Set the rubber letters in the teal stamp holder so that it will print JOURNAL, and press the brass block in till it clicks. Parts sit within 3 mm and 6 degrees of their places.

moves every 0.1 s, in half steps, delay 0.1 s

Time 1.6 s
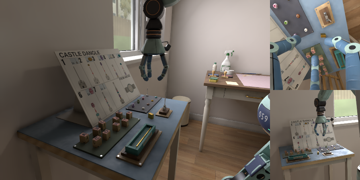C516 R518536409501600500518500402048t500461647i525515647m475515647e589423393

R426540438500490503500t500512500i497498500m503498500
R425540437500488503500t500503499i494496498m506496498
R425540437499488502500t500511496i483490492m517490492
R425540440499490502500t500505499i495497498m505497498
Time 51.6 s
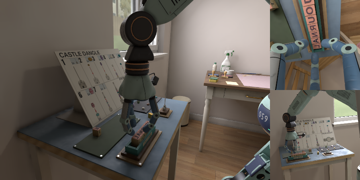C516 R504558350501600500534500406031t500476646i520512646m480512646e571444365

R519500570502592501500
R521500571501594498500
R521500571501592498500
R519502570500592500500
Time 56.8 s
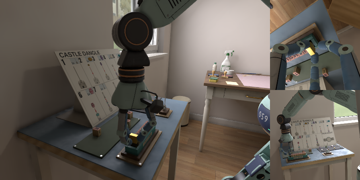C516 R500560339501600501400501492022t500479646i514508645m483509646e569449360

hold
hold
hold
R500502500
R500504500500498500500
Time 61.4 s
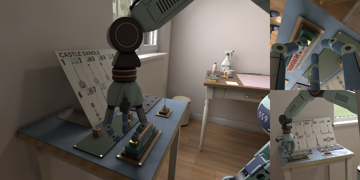C516 R496560344501600500410501543033t500473648i520512646m479512646e567452362

R519432492t500496499i506504500m494503500
R523422490t500499498
R523420490t500496499i506504500m494504500
R521424489
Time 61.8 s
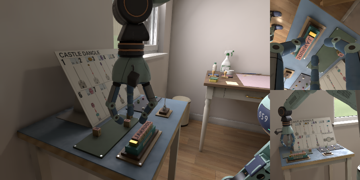C516 R500544342500600500410500543045t500469646i526515646m474515646e573442363

R517438491t500494500i506503500m494504500
R512456494
R508476496
R504492498
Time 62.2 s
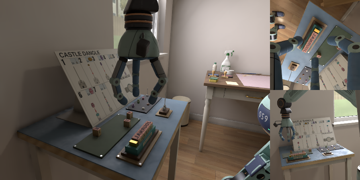C516 R503532340500600500410500543058t500463646i532519647m468519646e579434363

R500498500
hold
hold
hold
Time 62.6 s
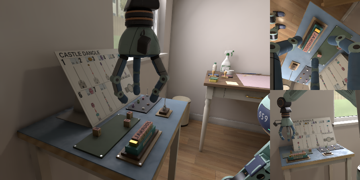C516 R504531340500600500410500543059t500462646i533519647m467519646e579433363

hold
hold
hold
hold
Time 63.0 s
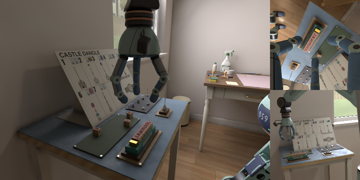C516 R503531340500600500410500543059t500462646i533519647m467519646e579433363

done
